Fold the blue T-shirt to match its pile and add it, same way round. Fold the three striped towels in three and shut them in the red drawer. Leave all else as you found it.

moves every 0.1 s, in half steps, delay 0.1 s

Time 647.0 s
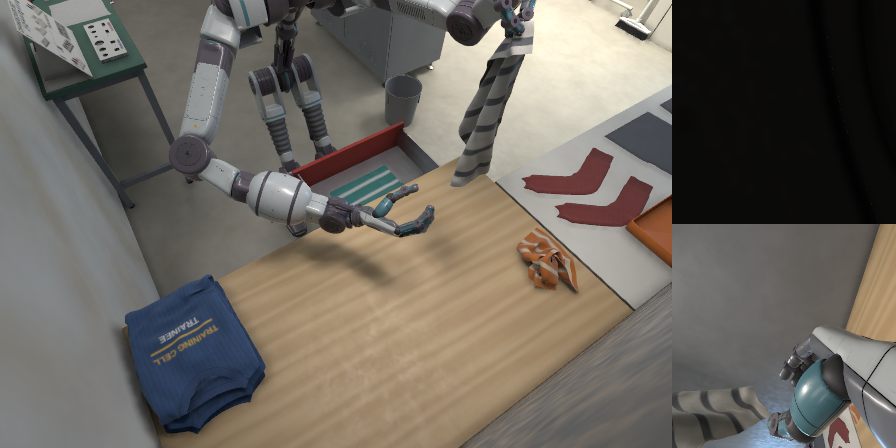C555 R558716420578449536552522418050t521523653i530593654m506593654e398719460 L585605435504574433598512518000t520452654i532439654m506439655e598655534

R528486503515484493500 L497482510500512500500
R522492502512488495500 L497490508500510500500
R516492501508492495500 L499492506502506500500
R508496501 L500496502502504500500
R502500500 L500498500500502500500
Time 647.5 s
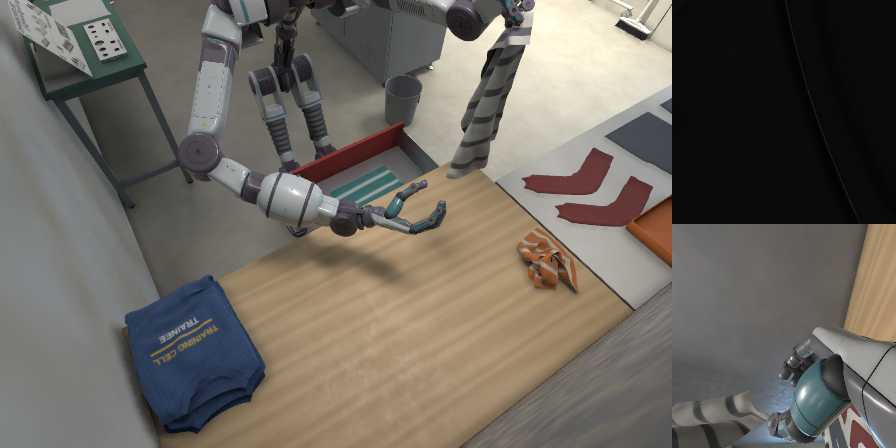C555 R564713421571441539563527427050t521523653i530593654m506593654e406714456 L584602437498575433599512509000t520452654i532439654m506439655e596651533

hold
hold
hold
hold
hold
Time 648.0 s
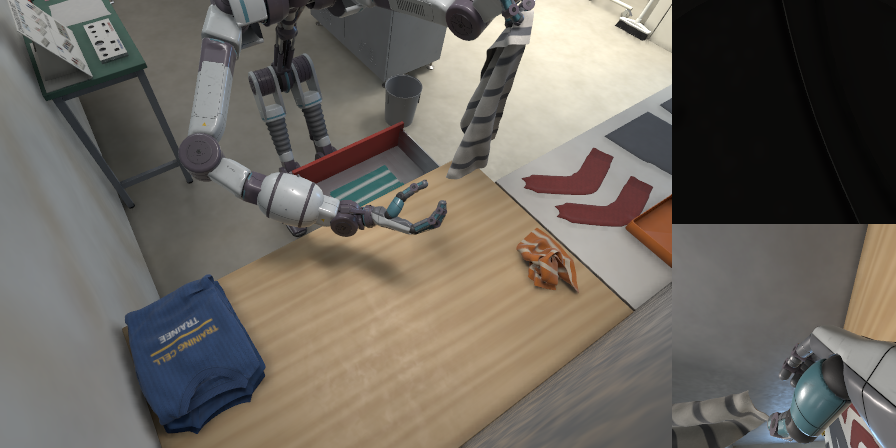C555 R564713421571441539563527427050t521523653i530593654m506593654e406714456 L584601437497574433599512509000t520452654i532439654m506439655e596651533

hold
hold
hold
hold
hold
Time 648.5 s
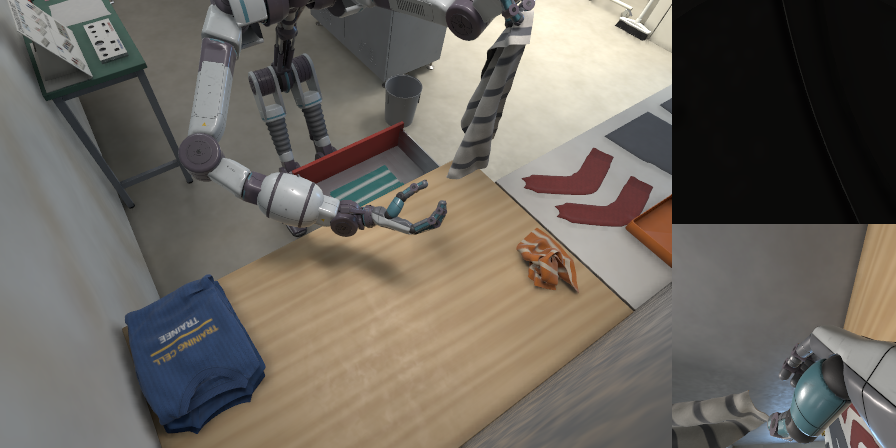C555 R564713421571441539563527427050t521523653i530593654m506593654e406714456 L584601437497574433599512509000t520452654i532439654m506439655e596651533

hold
hold
hold
hold
hold
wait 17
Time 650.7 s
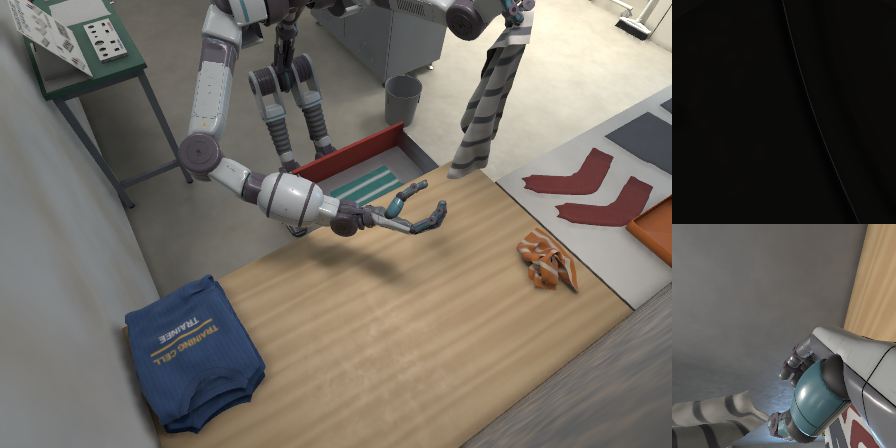C555 R564713421571441539563527427050t521523653i530593654m506593654e406714456 L584601437497574433599512509000t520452654i532439654m506439655e596651533

hold
hold
hold
hold
hold
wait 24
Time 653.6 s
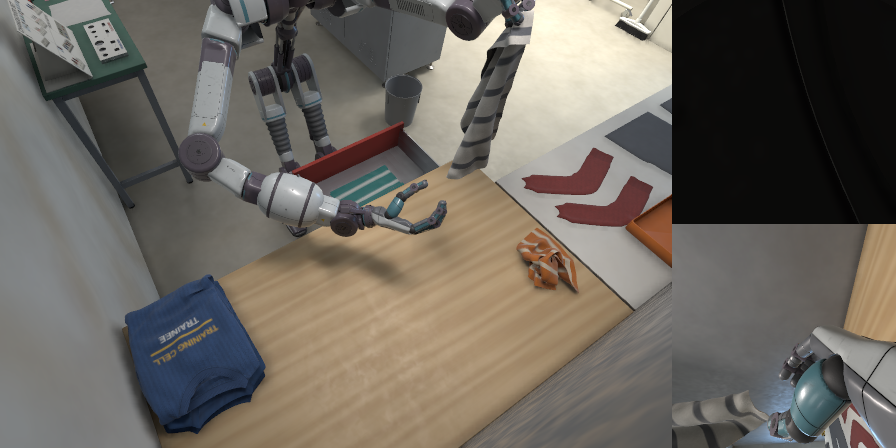C555 R564713421571441539563527427050t521523653i530593654m506593654e406714456 L584601437497574433599512509000t520452654i532439654m506439655e596651533

hold
hold
hold
hold
hold
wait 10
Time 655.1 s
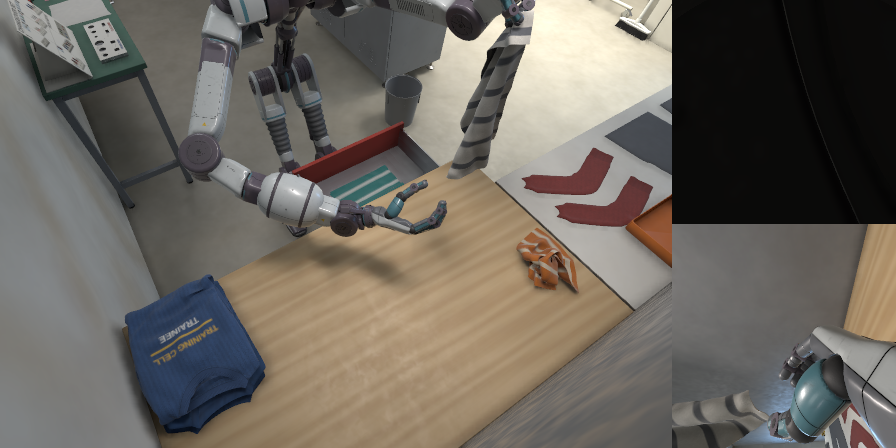C555 R564713421571441539563527427050t521523653i530593654m506593654e406714456 L584601437497574433599512509000t520452654i532439654m506439655e596651533

hold
hold
hold
hold
hold
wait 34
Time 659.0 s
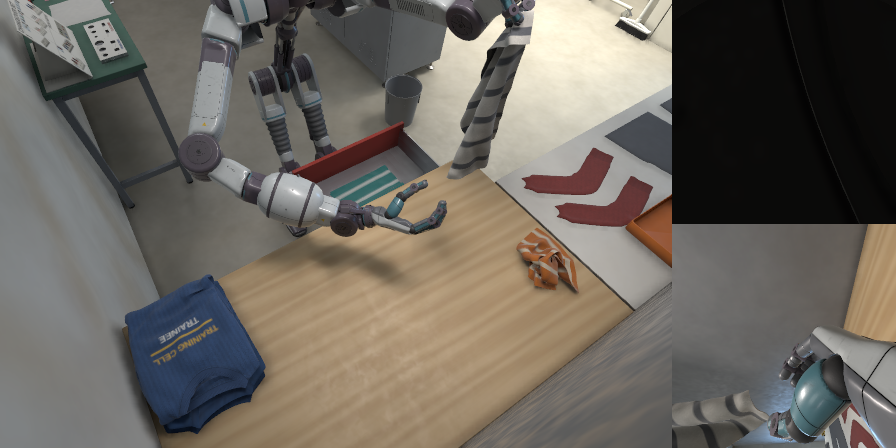C555 R564713421571441539563527427050t521523653i530593654m506593654e406714456 L584601437497574433599512509000t520452654i532439654m506439655e596651533

hold
hold
hold
hold
hold
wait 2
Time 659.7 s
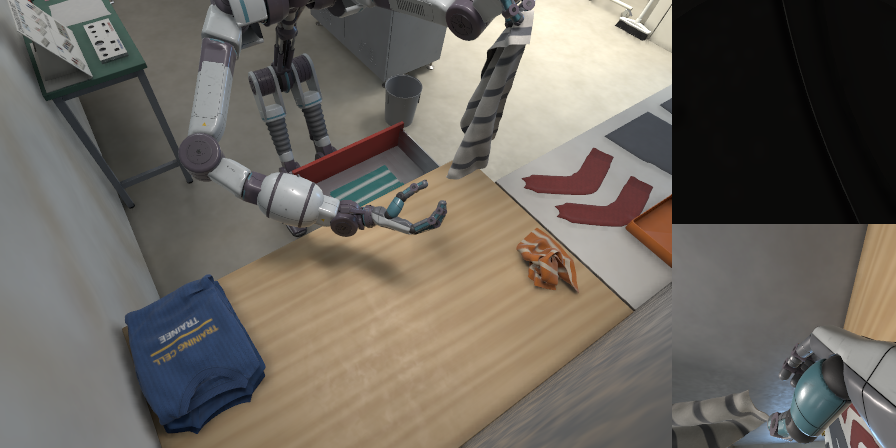C555 R564713421571441539563527427050t521523653i530593654m506593654e406714456 L584602437497574433599512509000t520452654i532439654m506439655e596651533

hold
hold
hold
hold
hold
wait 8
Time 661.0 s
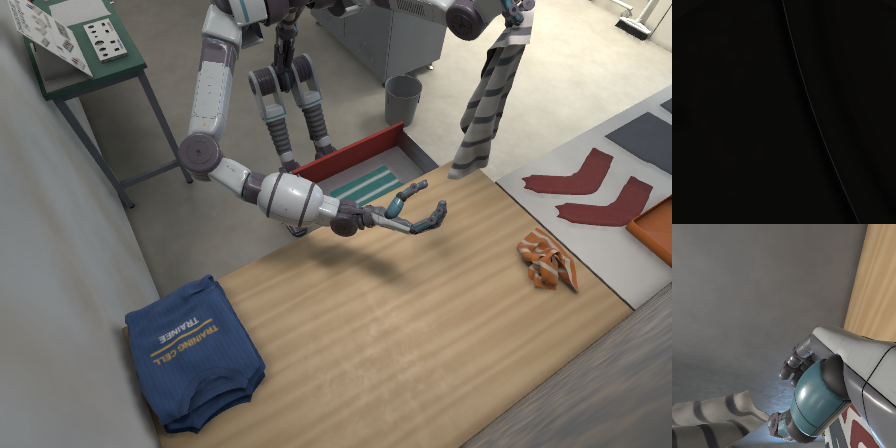C555 R564713421571441539563527427050t521523653i530593654m506593654e406714456 L584602437497574433599512509000t520452654i532439654m506439655e596651533

hold
hold
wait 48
R504496504
R511492507
R517488510
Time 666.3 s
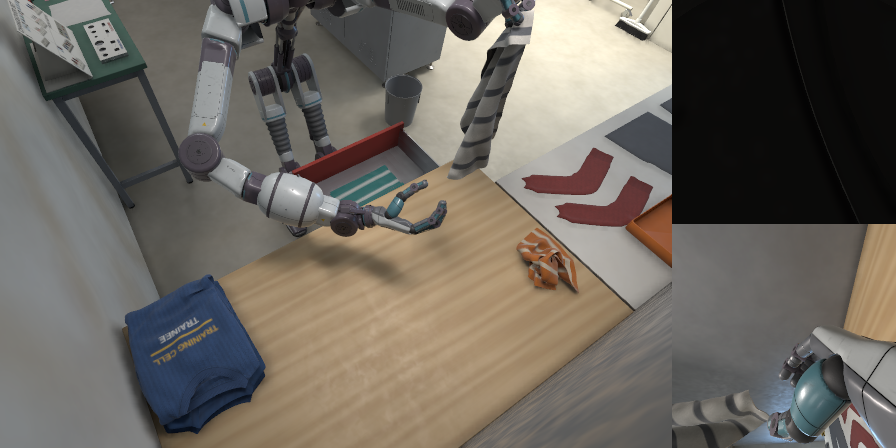C555 R564713421571441539563527427050t521523653i530593654m506593654e406714456 L584602437497574433599512509000t520452654i532439654m506439655e596651533

R519484512
R524480516
R526478518
R528478518
R528478516
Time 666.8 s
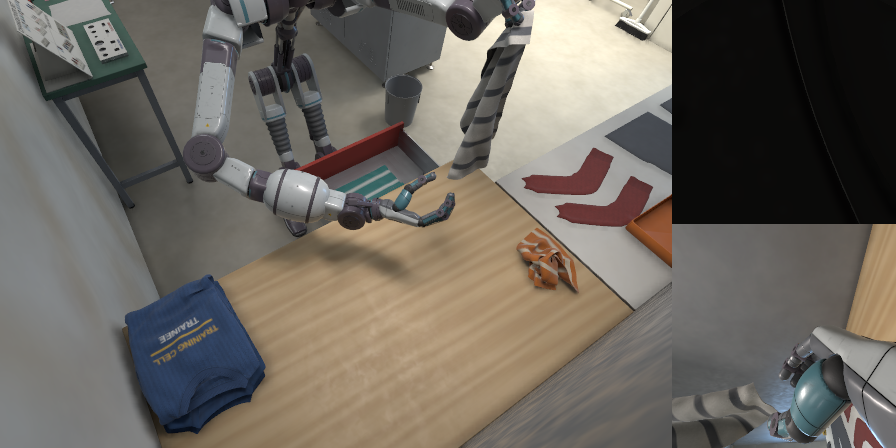C555 R570709424571441539563527427050t521523653i530593654m506593654e410715457 L584601437497574433599512509000t520452654i532439654m506439655e596651533

R528478518
R528478518
R523478514e518500498
R521480512
R517486510
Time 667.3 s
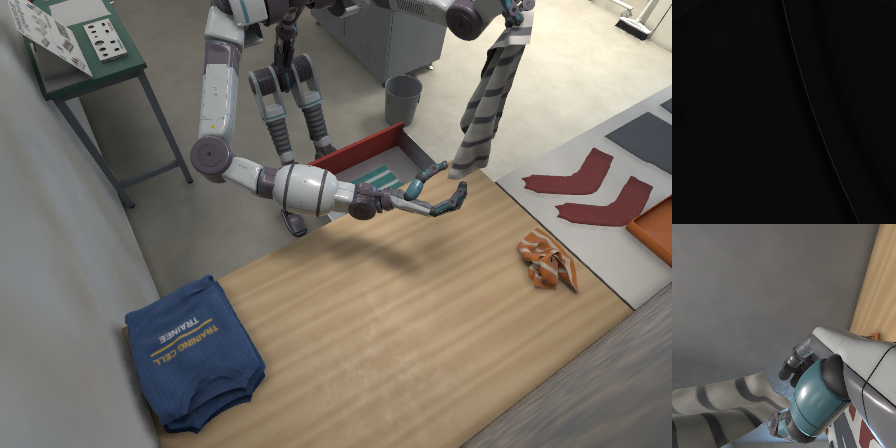C555 R577703429571441539563527427050t521523653i530593654m506593654e414717457 L584602437497574433599512509000t520452654i532439654m506439655e596651533

R513492507
R506494501
hold
R500500500
hold
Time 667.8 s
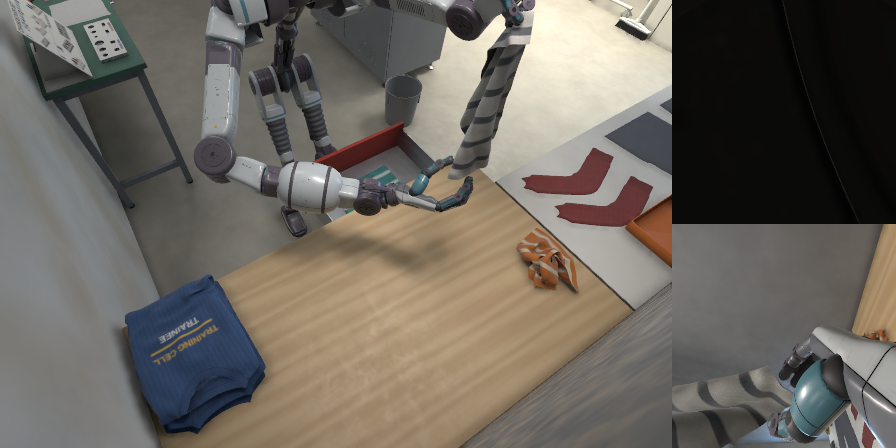C555 R580701430571441539563527427050t521523653i530593654m506593654e417717457 L584601437497574433599512509000t520452654i532439654m506439655e596651533

hold
hold
hold
hold
hold
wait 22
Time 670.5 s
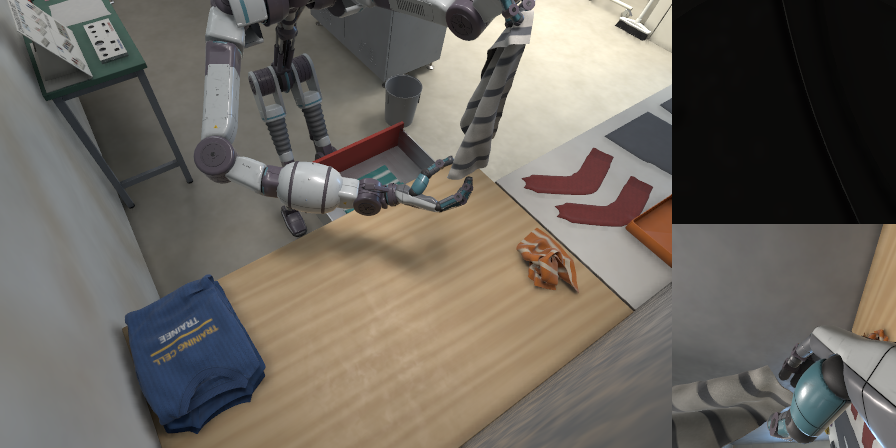C555 R580701430571441539563527427050t521523653i530593654m506593654e417717457 L584601437497574433599512509000t520452654i532439654m506439655e596651533

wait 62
Rt500503500i500499500m500498500
Rt500505500i500496500m500495500
Rt500505500
Rt500505500i500496500m500495500
Rt500504500i500496500m500495500
Rt500504500i500496500m500495500
Rt500504500i500496500m500495500
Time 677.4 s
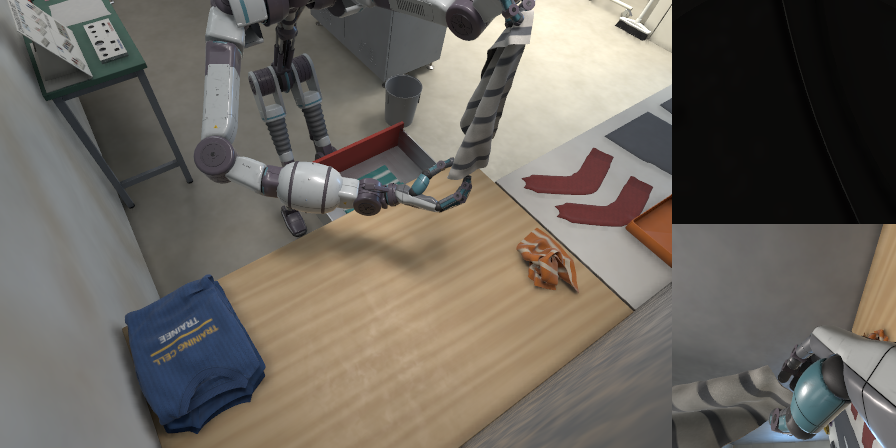C555 R580701430571441539563527427037t521529653i530588654m506586654e417717457 L584601437497574433599512509000t520452654i532439654m506439655e596651533

Rt500504500i500496500m500495500
Rt500504500i500496500m500495500
Rt500504500i500496500m500495500
Rt500504500i500496500m500495500
Rt500505500i500496500m500495500
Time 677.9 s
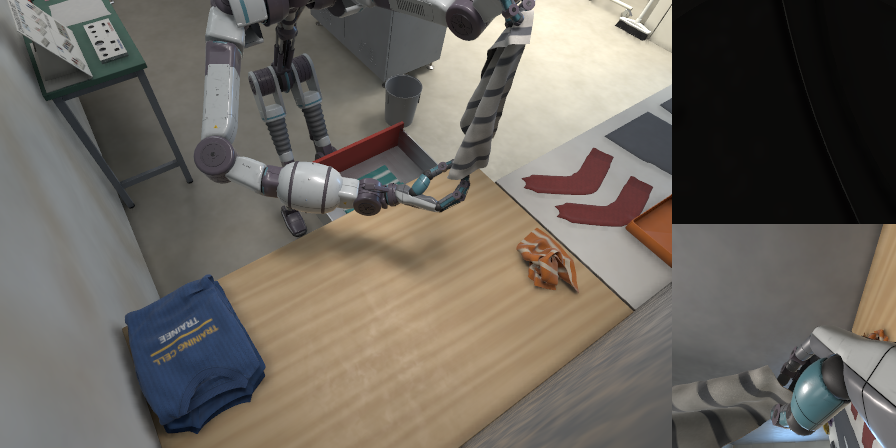C555 R580701430571441539563527427025t522535653i530581654m506578654e417717457 L584601437497574433599512509000t520452654i532439654m506439655e596651533

Rt500505500i500496500m500495500
Rt500505500i500496500m500495500
Rt500505500i500496500m500495500
Rt500505500i500496500m500495500
Rt500505500i500496500m500495500
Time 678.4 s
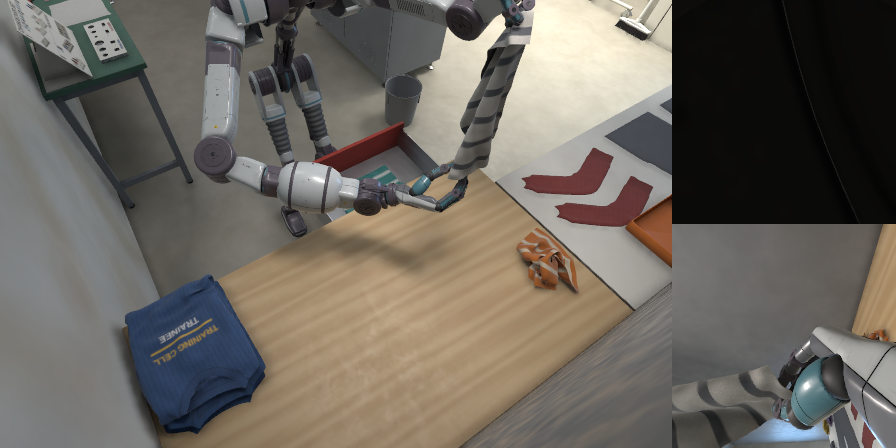C555 R580701430571441539563527427010t522542653i530575654m506571654e417717457 L584601437497574433599512509000t520452654i532439654m506439655e596651533

Rt499505500i500496500m500495500
Rt499505500i500496500m500495500
Rt500505500i500496500m500495500
Rt500506500i500495500
Rt500508499i500494500m500496499
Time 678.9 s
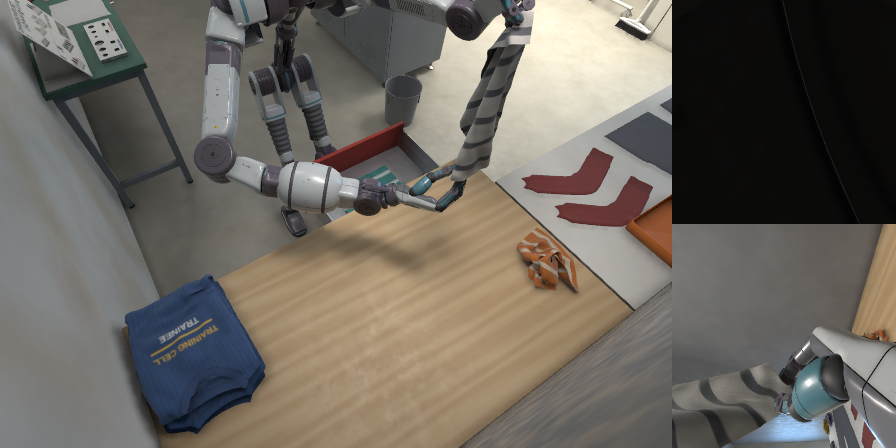C555 R580701430571441539563527427000t521548654i530570655m506564655e417717457 L584601437497574433599512509000t520452654i532439654m506439655e596651533

Rt500503499i500493500
Ri500491498
Rt500512496i500492497m501495498
Rt502524492i499487494m501493496
Rt503533487i498481491m501490495
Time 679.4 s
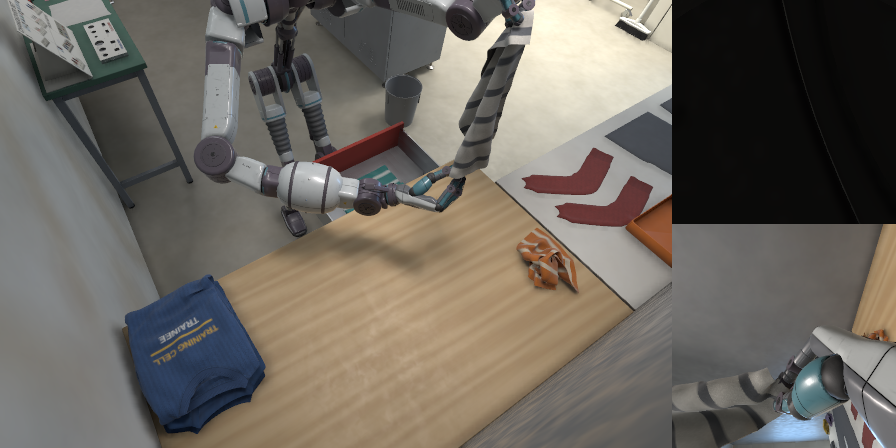C555 R580701430571441539563527427000t522547655i530566656m506562655e417717457 L584601437497574433599512509000t520452654i532439654m506439655e596651533

Rt503533486m501490494
Ri500479491
hold
hold
hold
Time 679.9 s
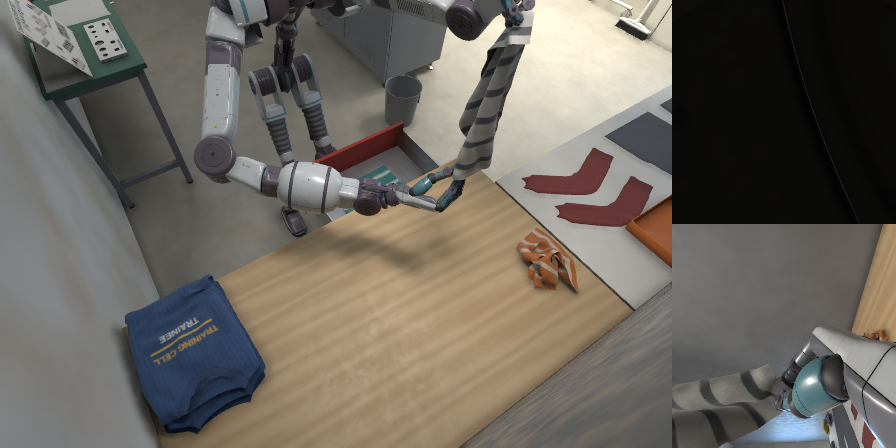C555 R580701430571441539563527427000t522550654i528567655m506561655e417717457 L584601437497574433599512509000t520452654i532439654m506439655e596651533

hold
hold
hold
hold
hold
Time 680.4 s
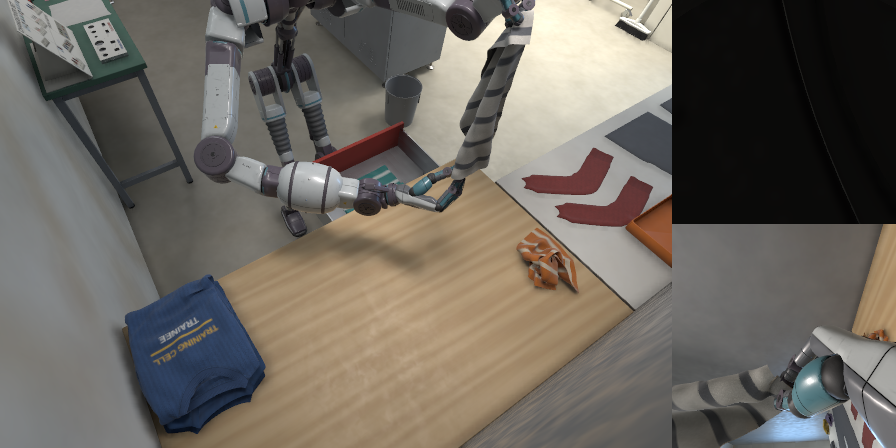C555 R580701430571441539563527427000t522550654i528567655m506561654e417717457 L584601437497574433599512509000t520452654i532439654m506439655e596651533

hold
hold
hold
hold
hold
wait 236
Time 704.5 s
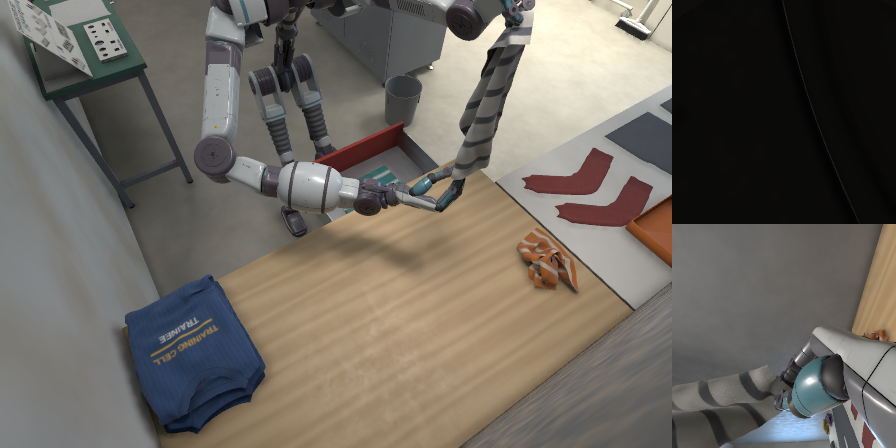C555 R580701430571441539563527427000t522550654i528567655m506561654e417717457 L584602437497574433599512509000t519452654i532439654m506439655e596651533

hold
hold
hold
hold
hold
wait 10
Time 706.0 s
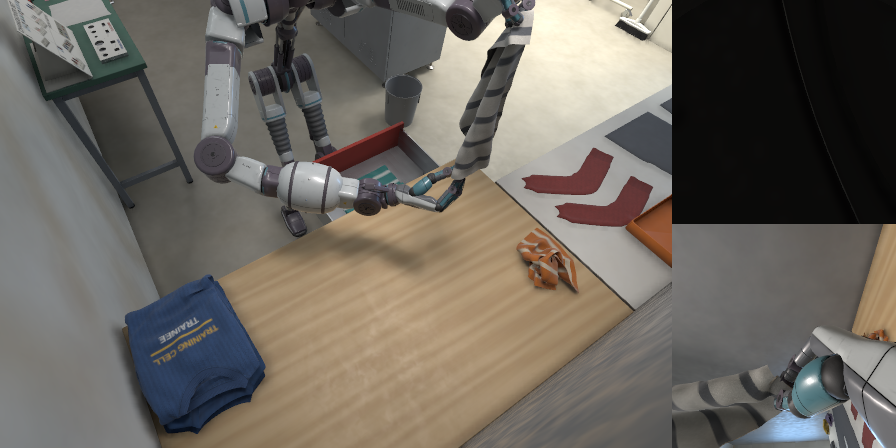C555 R580701430571441539563527427000t522550654i528567655m506561654e417717457 L584601437497574433599512509000t519452654i532439654m506439655e596651533

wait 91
Lm501511494
hold
hold
hold
hold
hold
L502504502498494502500
L507512505498490502500
L513520507498484504500
L517526508499478506500
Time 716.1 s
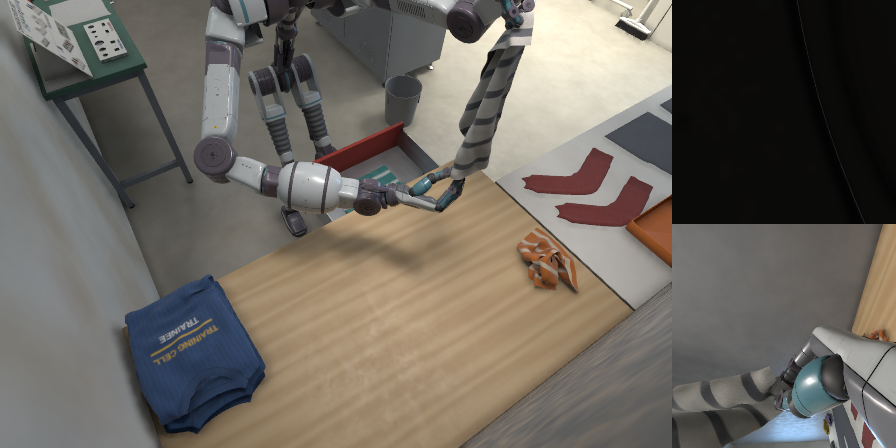C555 R580701430571441539563527427000t522550654i528567655m506561654e417717457 L585603438500574433598513514000t519452654i532439654m506438655e597653534

L519532508497474508500
L521536510495472509500
L523540512495470509500
L527540512497470510500e529558535
L527542512495472511500
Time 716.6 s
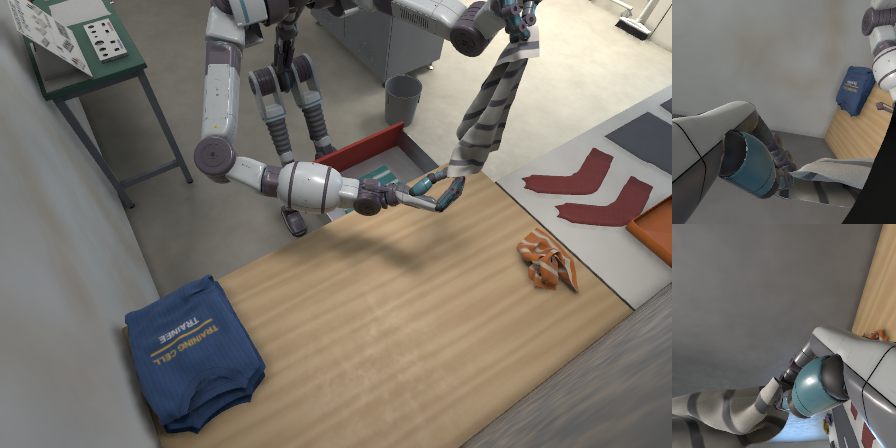C555 R580701430571441539563527427000t522550654i528567655m506561654e417717457 L591612441512572432590520538000t520452654i532439654m506438656e604668540

L529542511493474513500
L533544513493474515500
L537544513492476517500
L539546514490476517500
L539548514490476517500
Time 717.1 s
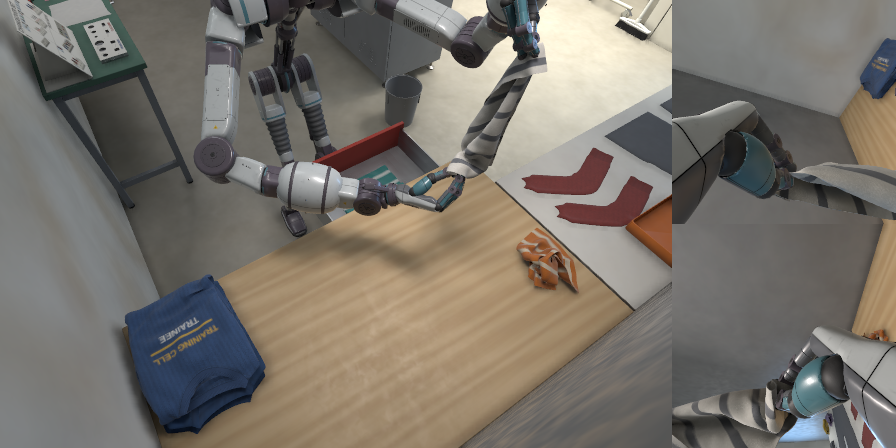C555 R580701430571441539563527427000t522550654i528567655m506561654e417717457 L600623444520570432575534557000t520452654i532439654m506438656e610684549

L541550514490476517500
L541550514490476517500
L541552512490476517500
L541554512492476519500
L541558512492476519500
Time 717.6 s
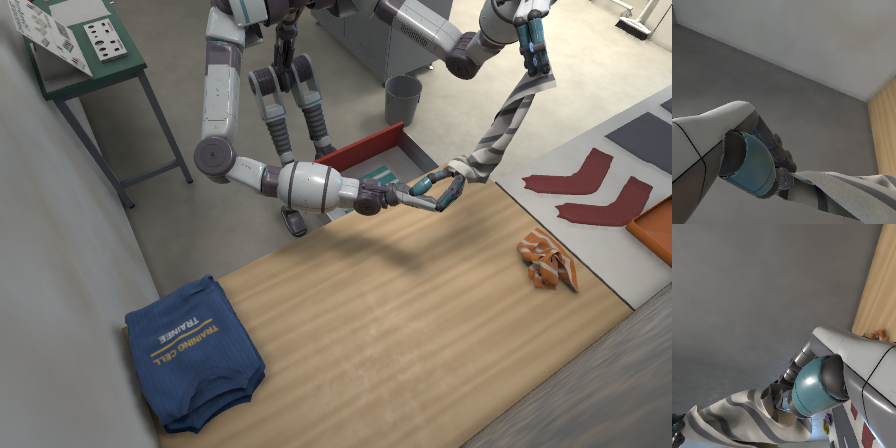C555 R580701430571441539563527427000t522550654i528567655m506561654e417717457 L612636448524568430554550567000t520452654i532439655m506438656e611703560

L541560512490478519500e483574534
L541562512490480521500e477576530
L539566510490482523500
L539570510490482523500
L537570511490482521500
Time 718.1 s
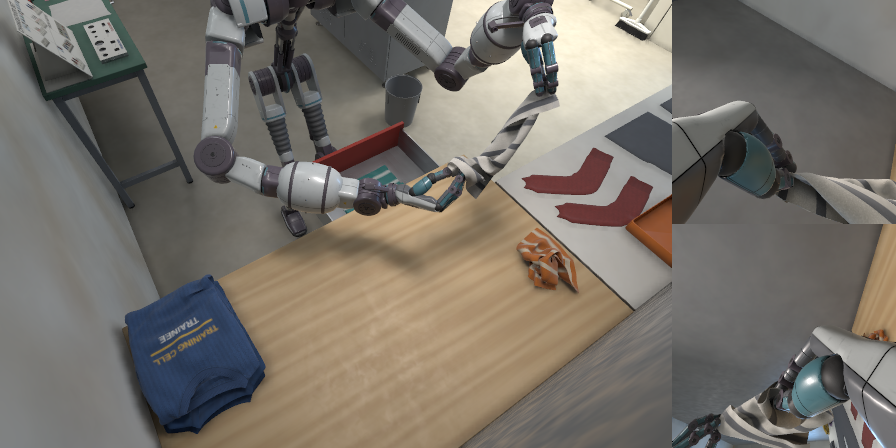C555 R580701430571441539563527427000t522550654i528567655m506561654e417717457 L622653451523566429529565570000t520452654i532439655m506438656e607722569

L537568511490482521500
L535570511492484521500
L531566509492484519500e459558518
L527558508493486515500e461552512
L520546504495490511500
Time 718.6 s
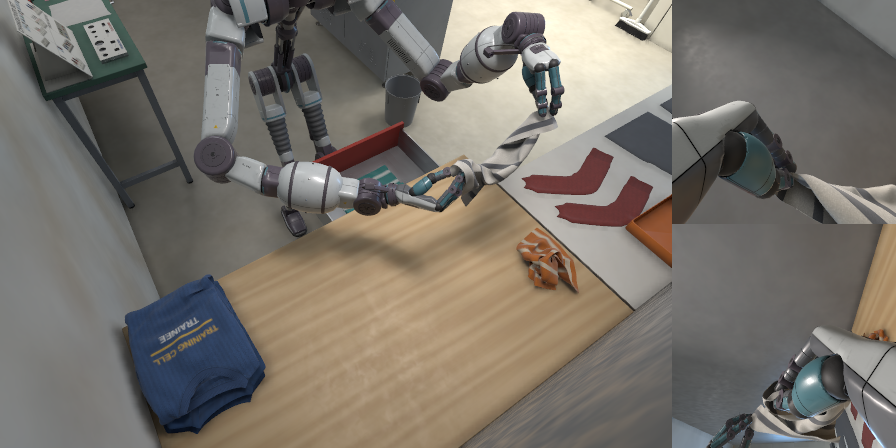C555 R580700430571441539563527427000t522550654i528567655m506561654e417717457 L632671454522565427505574567000t520452654i532439655m506438656e598739576

L514534503497492508500
L508516501
hold
hold
hold
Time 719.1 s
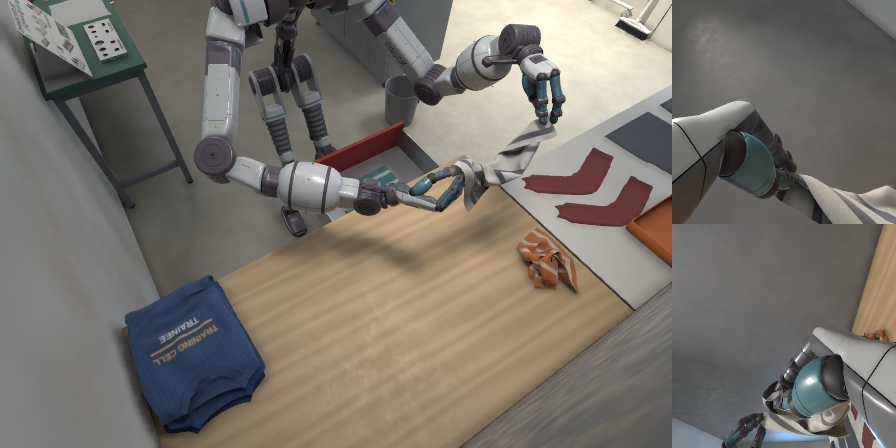C555 R580700430571441539563527427000t522550654i528567655m506561654e417717457 L634677454522564427499575566000t520452654i532439655m506438656e593745578

L500500500
hold
hold
hold
hold
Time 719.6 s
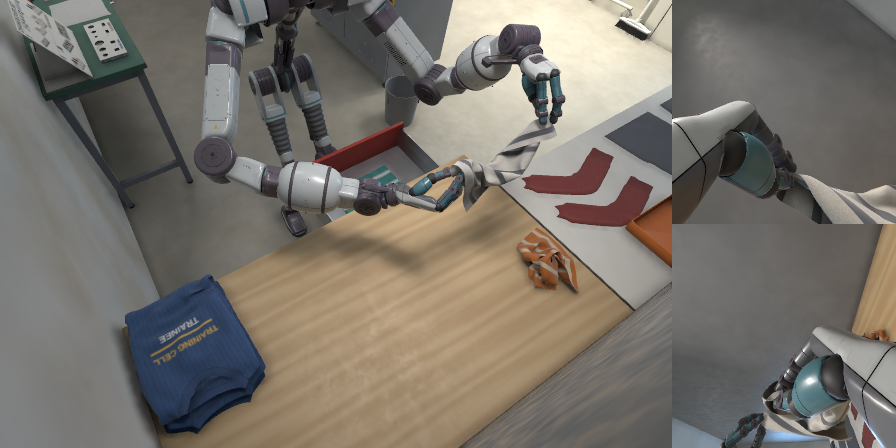C555 R580701430571441539563527427000t522550654i528567655m506561654e417717457 L634677454522564427499575566000t520452654i532439655m506438656e593745578

hold
hold
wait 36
R498498500498500502500
R498496498492502505500
R496494498489504507500
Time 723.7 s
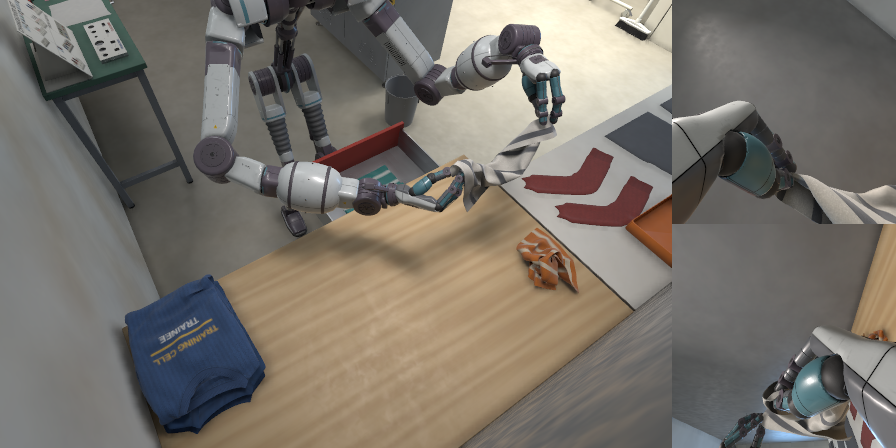C555 R580700430571442539562527426000t522550654i528567655m506561654e416717457 L634677454522564427499575566000t520452654i532439655m506438656e593745578

R494492499485504509500
R492492497481506514500
R492490497479506514500
R492492499479506514500
R492488497477506514500
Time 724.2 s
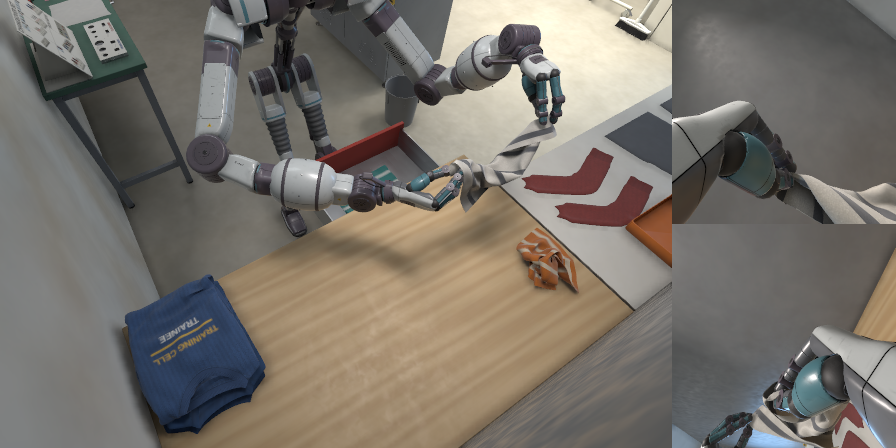C555 R578699430579457544556521420000t522550654i528567655m506561654e413715456 L634677454522564427499575566000t520452654i532439655m506438656e593745578

R492488499477506514500
R492488497477506514500
R492490497477506514500
R492490497479506514500
R494490499479506514500
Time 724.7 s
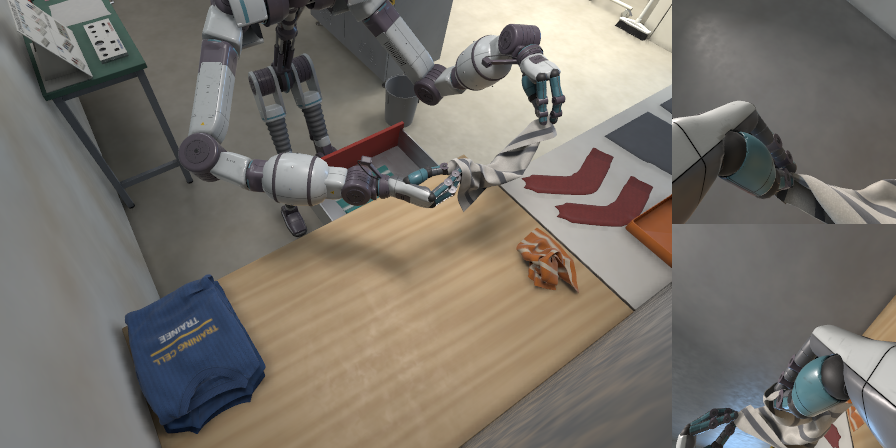C555 R576697429586477546549510414000t522550654i528567655m506561654e408713456 L634677454522564427499575566000t520452654i532439655m506438656e593745578

R494490499477506514500
R492486499477504514500
R492488499479506514500
R492488499479506512500
R492492501477506514500
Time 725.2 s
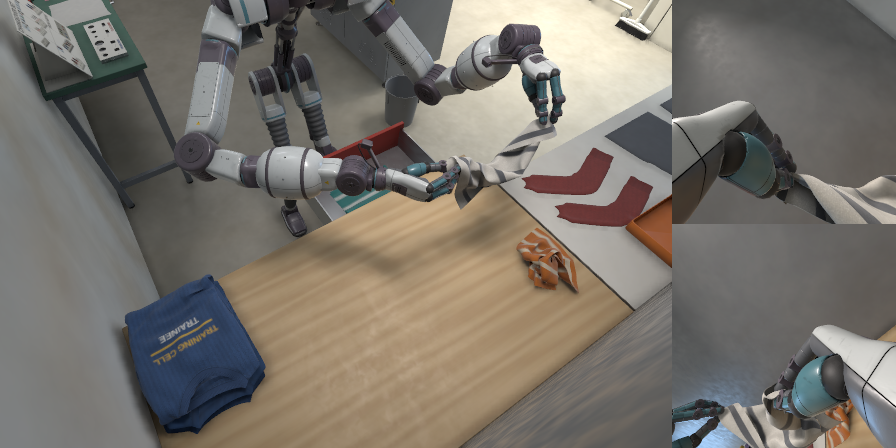C555 R575695429590497544544499410000t522550654i528567655m507560654e405713456 L634676454522564427499575566000t520452654i532439655m506438656e593745578

R492484497477506514500
R492488499479504514500
R494490501479504514500
R494488501477506514500
R494490501477506514500
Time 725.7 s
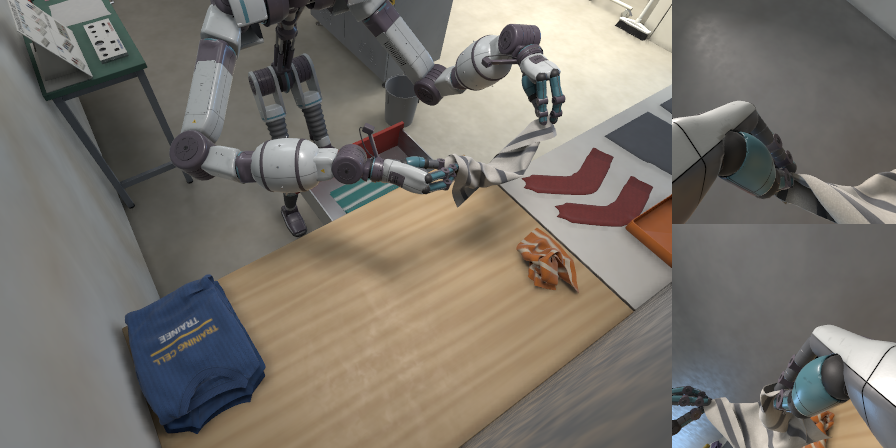C555 R573693428591517538541486410000t522550654i528567655m507560654e403711455 L634676454522564427499575566000t520452654i532439655m506438656e593745578

R492488499477506514500
R492488499479506514500
R492488501479504514500
R494488501479504514500
R494488501479506514500e495472492
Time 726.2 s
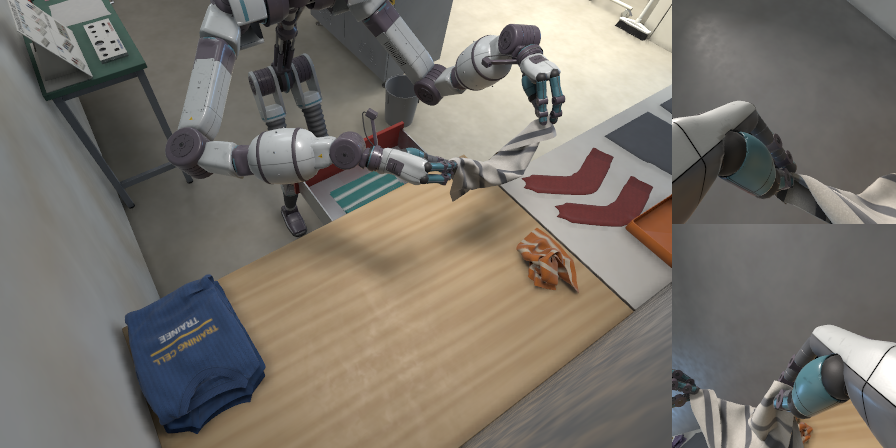C555 R570691427589535528539473412000t522550654i528567655m507560654e402707454 L634677454522564427499575566000t520452654i532439655m506438656e593745578

R494490501479506514500
R494490501481504514500
R496496500487504511500
R498494500491502507500
hold
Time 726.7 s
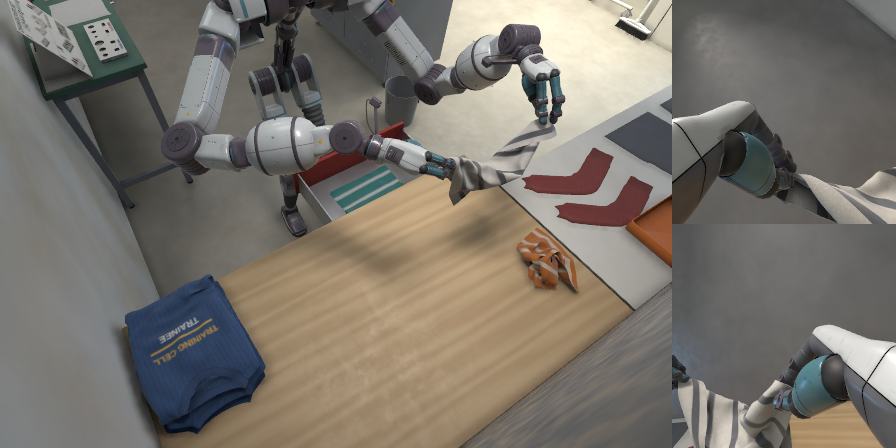C555 R569689427586549518538464415000t522550654i528567655m507560654e401701452 L634677454522564427499575566000t520452654i532439655m506438656e593745578

R498498500
hold
hold
hold
hold
hold
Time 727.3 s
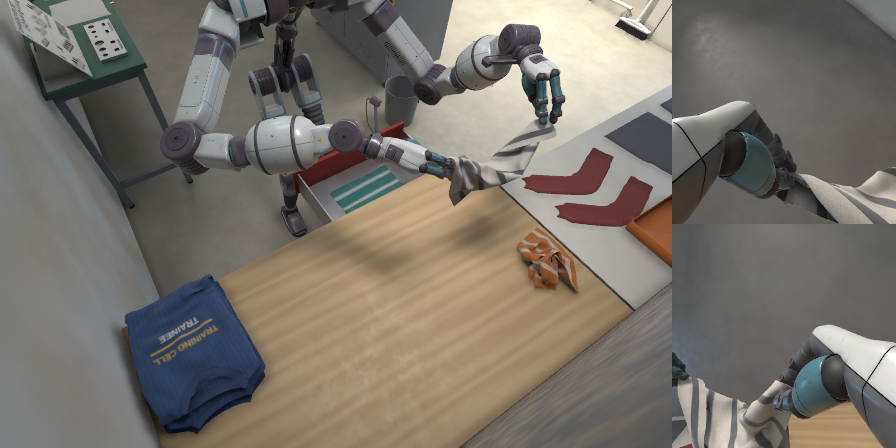C555 R569689427585549517539463415000t522550654i528567655m507560654e401700452 L634677454522564427499575566000t520452654i532439655m506438656e593745578

hold
hold
hold
hold
hold
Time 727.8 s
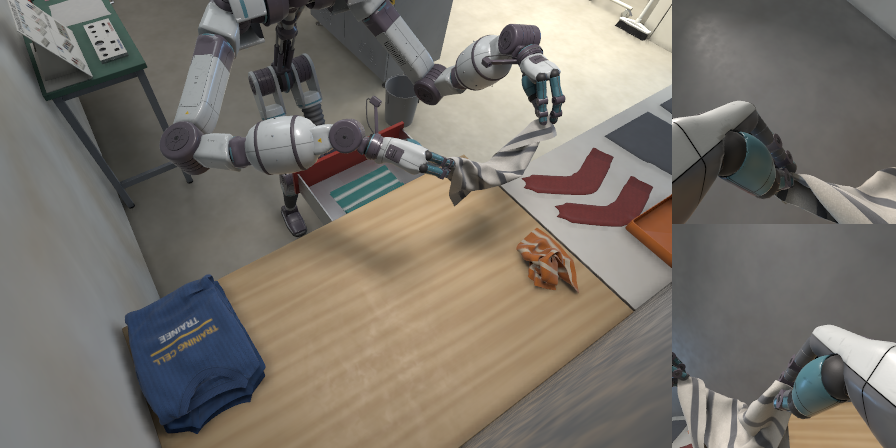C555 R569689427585549517539463415000t522550654i528567655m507560654e401700452 L634677454522564427499575566000t520452654i532439655m506438656e593745578

hold
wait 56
R502492498494502503500 L498502500t504474490i497515494m500507495
R504482498490504505500 L496504502498498502500t503494496i499494501m499491499
R506470497486506505500 L496506504498498504500t502518500i500476501m499476499
R506462497483506508500 L494508505t502523500i499471500m500471500
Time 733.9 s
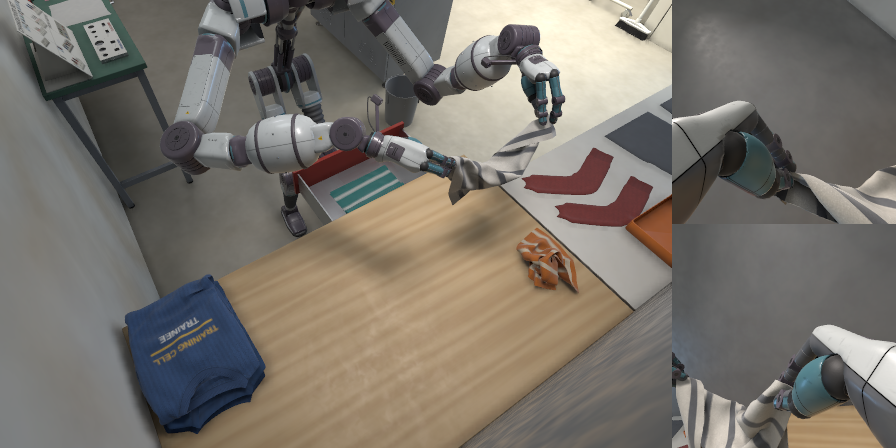C555 R569687426585551514538461416000t522550654i528567655m507560654e402699452 L634677454522564427498576565000t519452653i531437655m506436655e592746578

R506456497479506510500 L493508507500500504500t501528501i498474499m500478500
R506454497477506510500e517462486 L491510507498500504500t500514500i498487499
R508458497475508510500e517464488 L491510507498500504500t500505500
R508460495475508510500 L491512507498498504500
R507460493475504512500 L493510509497498506500
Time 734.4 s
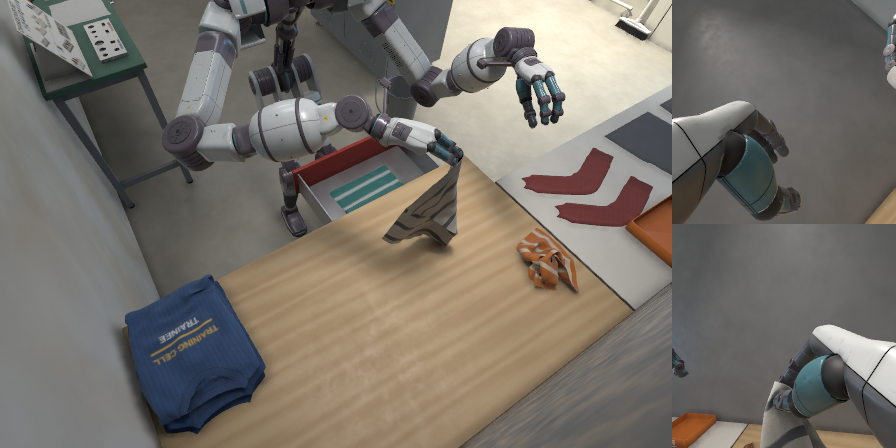C555 R571677425580559499537449423000t522550654i528567655m507560654e406692449 L632680456520564426495576565051t521478653i529407655m505407655e590749579

R505470493477500514500 L491516509495498509500
R505468491477498514500 L491512509493498509500
R503468492477498514500 L489514509493498509500
R501472492475498514500 L489514511495496509500
R501472490475498514500 L489516511495496509500
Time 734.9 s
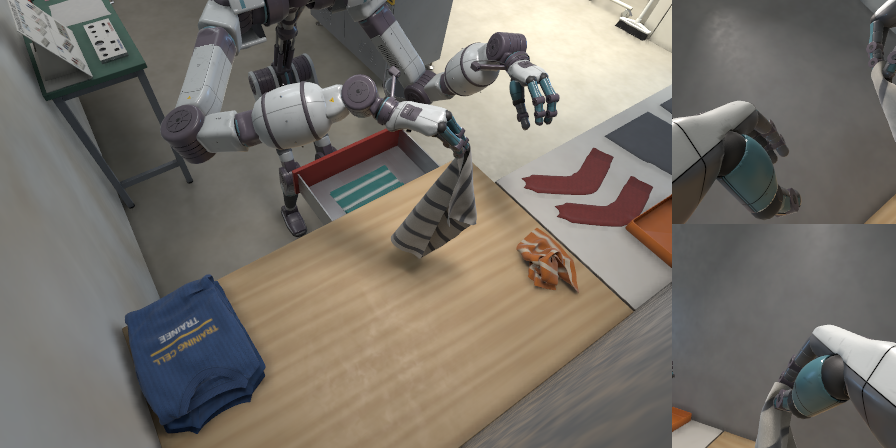C555 R572669422573567484543438435000t522550654i528567655m507560654e409681447 L629683458517562423488579561051t522478653i529407655m505407655e585754581

R501474490477498516500e502450496 L489516511493498509500
R501474490477498516500e502450496 L489516509493498511500
R501476490477496514500e502456498 L491514511493496509500
R501482492477496514500e502462498 L489516509493496509500
R501476492477498514500 L487514507493498509500
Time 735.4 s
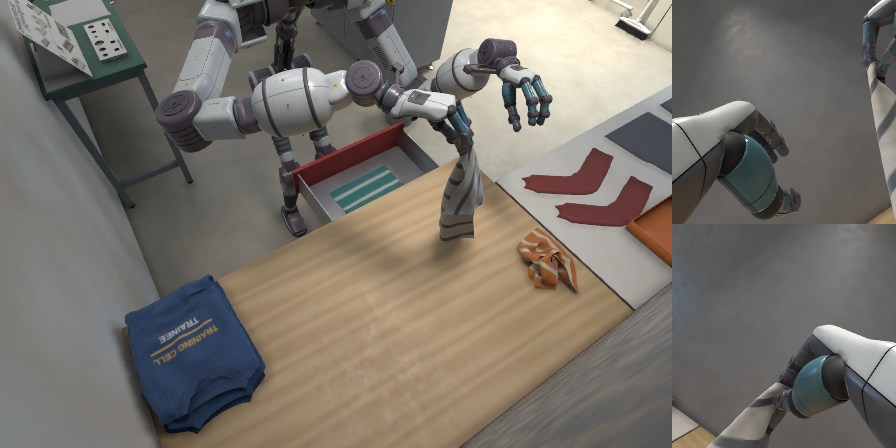C555 R572663419564571471554432450000t522551654i528567655m507560654e410670446 L627687461514558420480581555051t522478653i529407655m505407655e577761582

R501482494477498514500 L487516507493498511500
R503480494475498514500 L489516509493498513500
R503482494475496512500 L487518507491500515500
R504482496475496512500 L484516505491500515500
R504484496477496512500 L484518503491500515500e473518513
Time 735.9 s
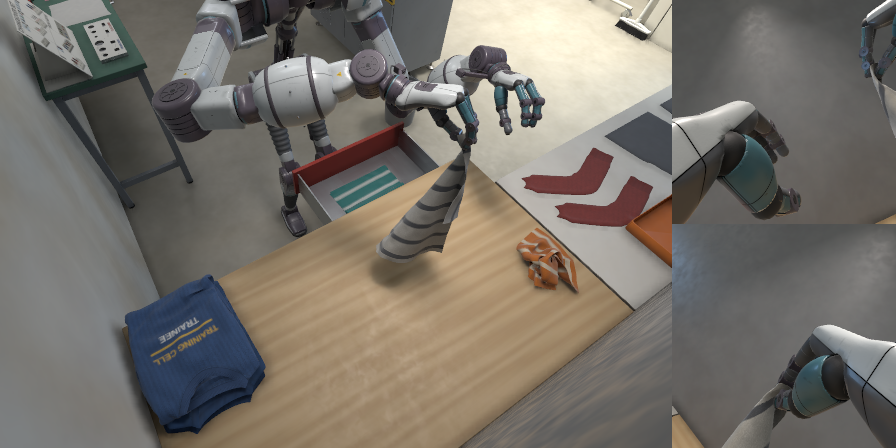C555 R572658416556571458562430465000t522551654i528567655m507560654e412662445 L623690463511555417471582550051t522478653i529407655m505407655e568766583

R504484496477498510500 L482516504489500515500e478516520
R503486494475498510500 L482518504490500517500e478518522
R504488496475496512500 L480518504492500517500e476516518
R504486496475496512500 L480518502492500517500e475516516
R504486496475496512500 L480516500489500515500e473516515
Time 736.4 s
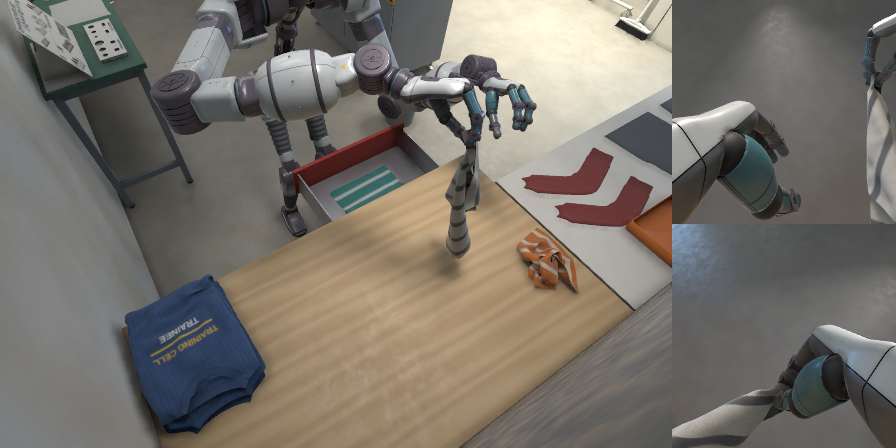C555 R573653414550565443572432485000t522551654i528567655m507560654e413656446 L618695464502547412458580542051t522478653i529407655m505407655e561771587

R504490496475498512500 L480518500489502515500e473516515
R504488498475498510500 L480514500491502515500e473514515
R504488500475496510500 L480514502492500517500e475512514
R504492500477498512500 L480516500492500517500e479512516
R504492498477500514500 L480514500493502515500e483510516
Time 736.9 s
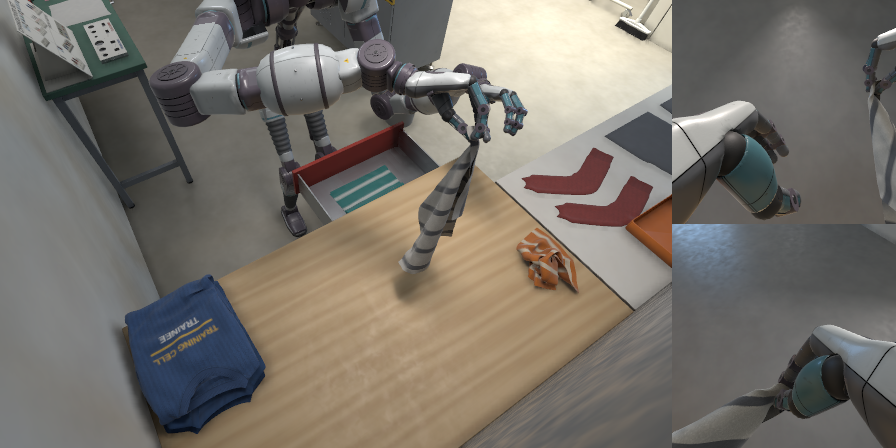C555 R574650413545555430579438502000t522551654i528567655m507560654e414650446 L612699464496540408447577536051t522478653i529406655m505407655e554775591

R504490500477500514500 L482512500495504513500e489506513
R504492500477500514500 L484514497495504514500e491506515
R504494500477502514500 L484514497495504514500e493506515
R504492498475502514500 L482512498495504514500e495506514
R504492498475502514500 L482512498495504514500e493506515
